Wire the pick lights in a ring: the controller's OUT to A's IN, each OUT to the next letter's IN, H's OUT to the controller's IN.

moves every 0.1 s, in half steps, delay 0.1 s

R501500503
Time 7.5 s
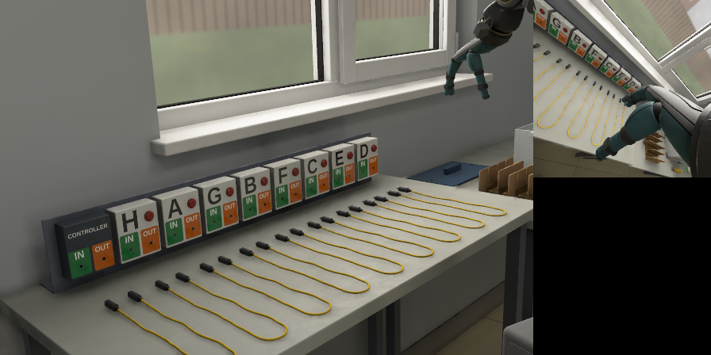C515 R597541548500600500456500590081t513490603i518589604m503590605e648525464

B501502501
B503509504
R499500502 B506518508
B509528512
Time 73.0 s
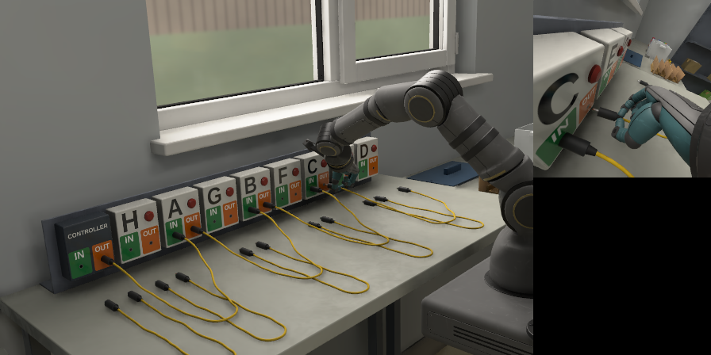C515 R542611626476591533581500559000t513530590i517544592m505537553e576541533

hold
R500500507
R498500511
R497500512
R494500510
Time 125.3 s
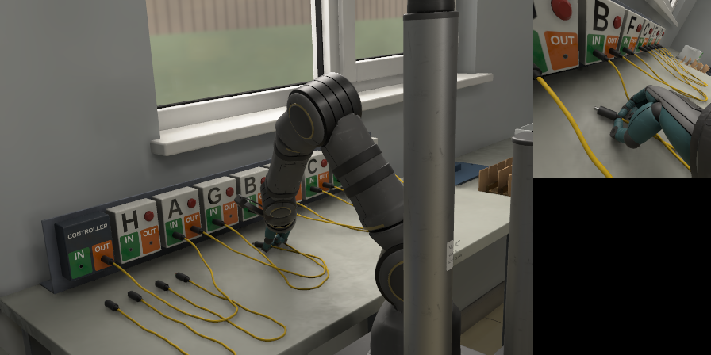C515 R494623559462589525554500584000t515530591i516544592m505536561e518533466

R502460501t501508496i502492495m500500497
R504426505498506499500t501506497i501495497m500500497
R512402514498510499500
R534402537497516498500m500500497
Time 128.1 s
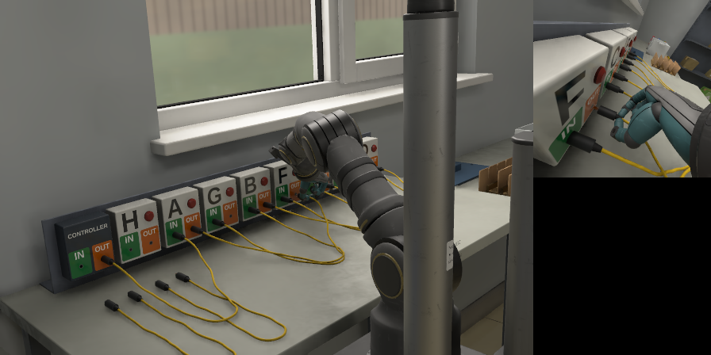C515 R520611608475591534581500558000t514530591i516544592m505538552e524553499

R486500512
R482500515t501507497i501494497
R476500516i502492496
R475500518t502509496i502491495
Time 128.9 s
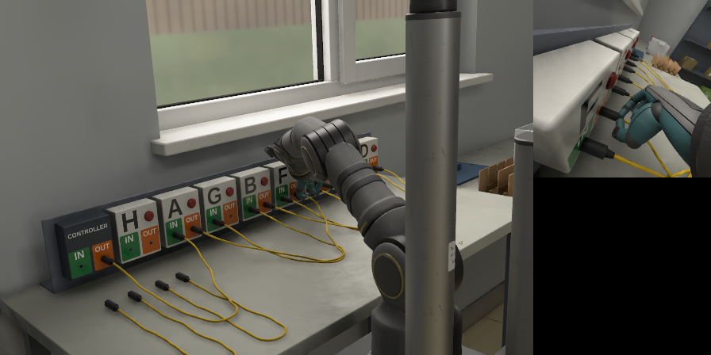C515 R518611610476591534582500558000t513531590i516544592m505538552e524557501

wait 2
R489500503m500500501
R494500499t503507496i501494496m500500503
R499500495t502499499i499504499m500499505
R501496491t501493501i498510500m500498507
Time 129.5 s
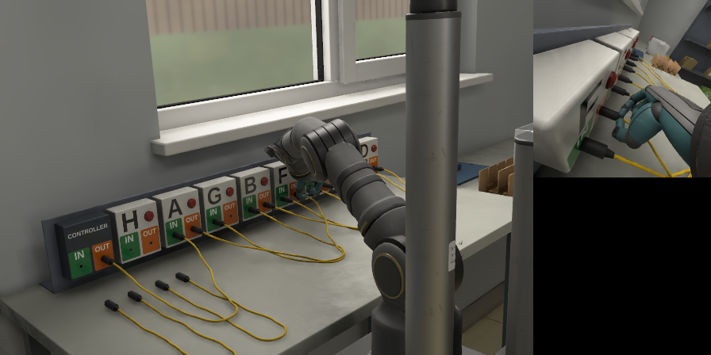C515 R518611610476591534582500558000t513531590i516545591m505537553e523556501

R508482484t501491502i498511500m500499507
R509464473t500492501i498510500m500500503
R492456446t500496500i499504500m500501503
R468460420t500499499e492432432
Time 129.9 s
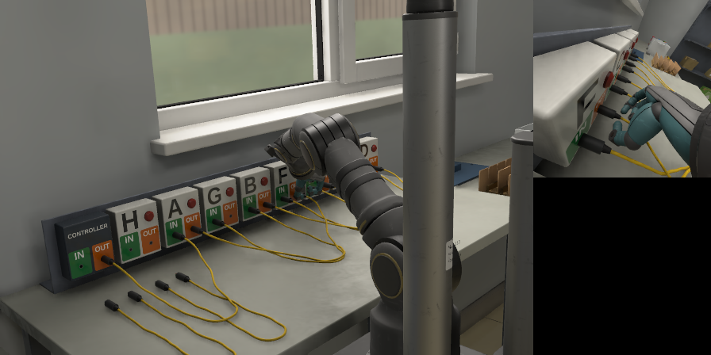C515 R518609608475591534581500558010t514524591i514556591m505536561e524553499

R441474400
R427486389i500499500
R417496385500498500500
R412502382
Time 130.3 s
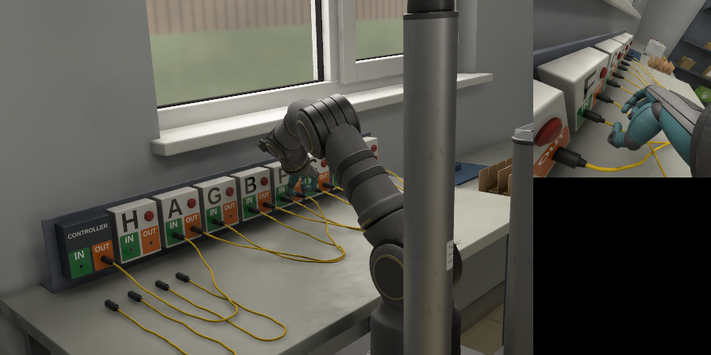C515 R510604593475591534581500558011t514523590i514557591m505537562e520541484

R411502384
R411502384500500500500
R411502384
R411504384500498500500
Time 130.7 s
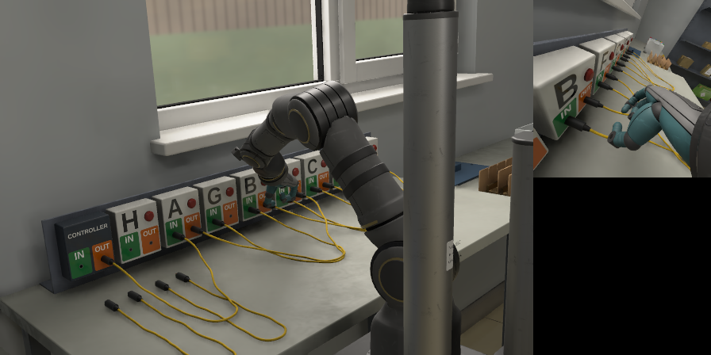C515 R499604577475590534581500559011t514523590i514556591m505537562e518537475

R411502384502498501500
R411502384
R411502384
R411502384
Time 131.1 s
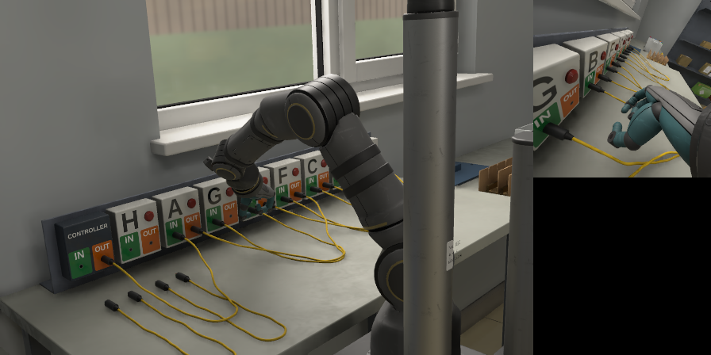C515 R485605559474590535580500560011t514523590i514556591m505537562e518533465

R410502386
R411502384500498500500
R411502384
R411502384501498503500
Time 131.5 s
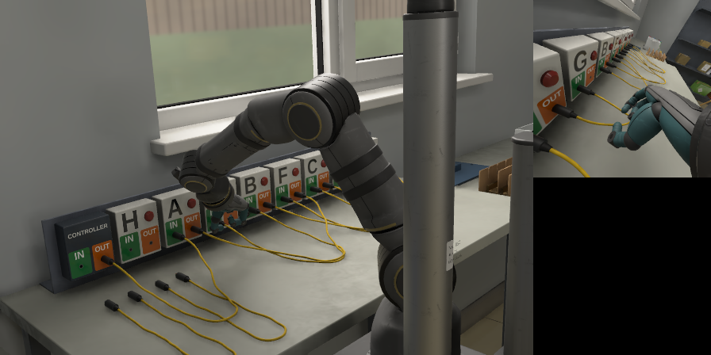C515 R471605542474590535580500560011t514523590i514556591m505537562e516533459

R410502386
R412506387
R419522393502498501500
R427542405
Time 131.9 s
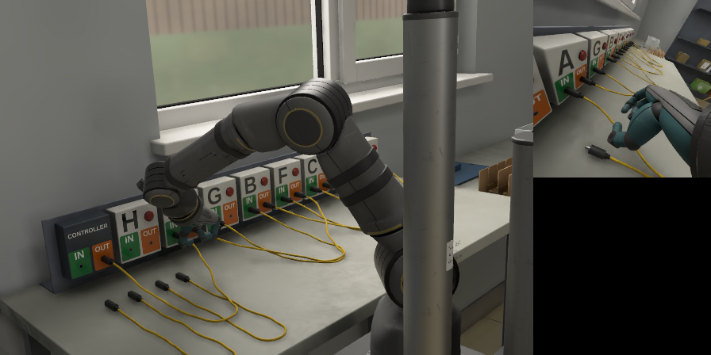C515 R457605524473589536580500560011t514523590i514556591m505537562e513534454

R447558429
R465562453
R484548476
hold
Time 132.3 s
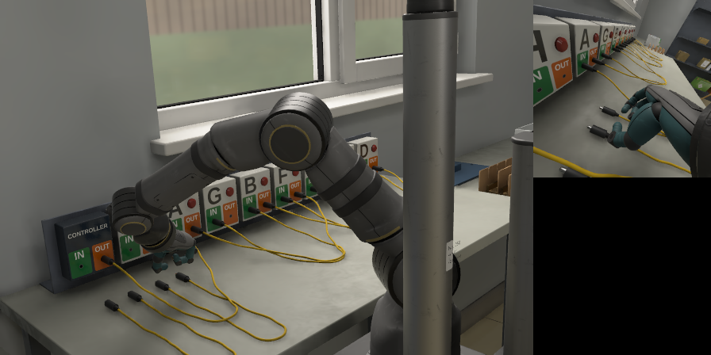C515 R447614511473589536579499561011t514523590i514556591m505537562e506539449

hold
hold
hold
hold
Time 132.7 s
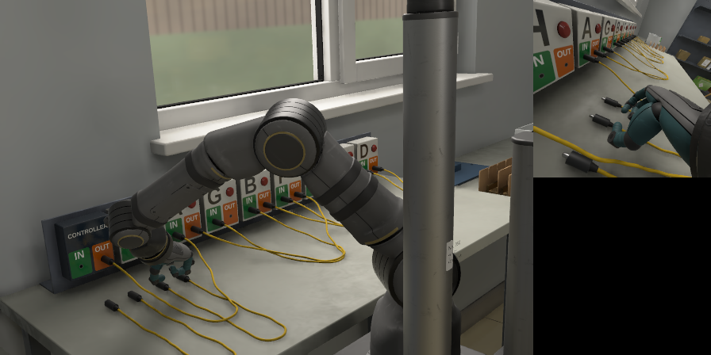C515 R447616510472589536579500561011t514523590i514556591m505537562e505540449

R498510503
R496522507500498500500
R493532508e487512511
R495534509t500502500i500498500e487512511
R496528507t501504500i501495500e489512507
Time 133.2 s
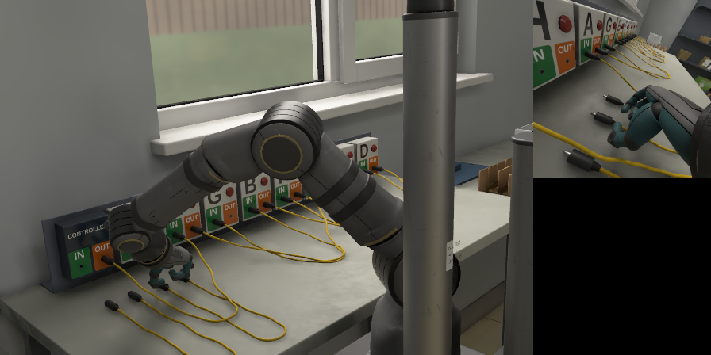C515 R446619510472589536579500562011t514523590i514556591m505537562e504541450

R497524505
Rt500503500i500495500
Rt500502500i500495500
Rt500502500i500495500
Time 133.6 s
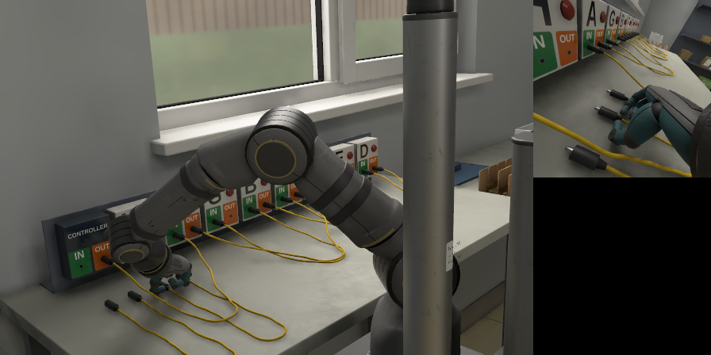C515 R446623511472589536579500562005t515526590i515552591m505537562e502543451

Rt500502500i501495500
Rt500502500i501495500
R502500501t500503500i501495500
Rt500499500i499500500
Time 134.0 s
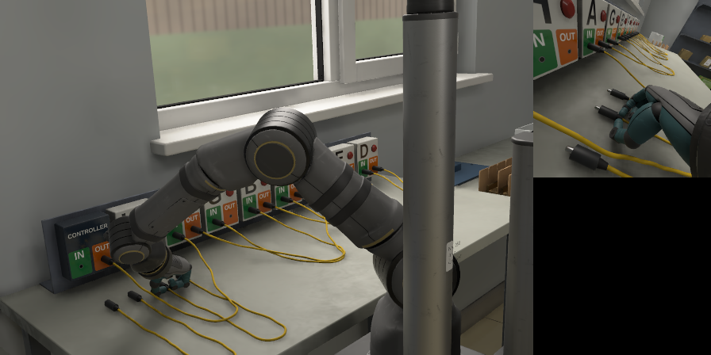C515 R446623511472589536579500562001t515528590i516546592m505537562e502543451

Rt500503498i500497498m500500499
R501498503t501507496i501494495m500500497
R501486503t501511495i502491494
R497468505t501511495i502490494m500500497
